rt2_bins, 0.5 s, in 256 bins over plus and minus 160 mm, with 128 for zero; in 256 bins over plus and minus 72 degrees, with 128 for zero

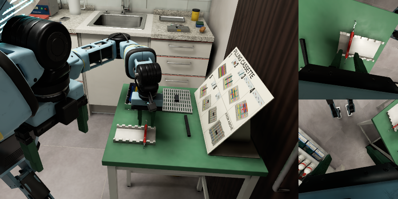R 365 9 294, 0 0 -100, 0 100 0, 110. L 351 398 68, 0 1 -100, -90 -44 0, 36. Base. Camera 660 -203 629, -37 74 -56, 88 48 5

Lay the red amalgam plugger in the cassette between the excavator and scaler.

0 128 128 128 128 128 128 0 130 125 128 128 128 128 173 128 128 128
